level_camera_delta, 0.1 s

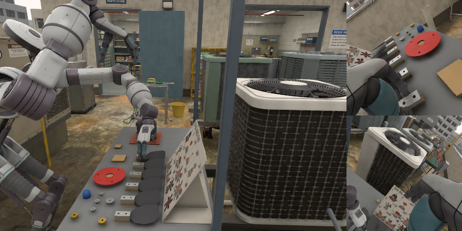R -239 73 1001, 0 100 0, 99 0 10, 119, tips 21 -14 152, 30 130 154, 6 130 155. L -157 602 1124, 0 100 0, 2 0 100, 18, tips 22 -39 153, 33 -78 154, 9 -78 154. Base. Camera 637, 1 31 95, 100 -2 0

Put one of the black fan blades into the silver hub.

L500500500500500500485t503475492i498513496m500512495 B500500500
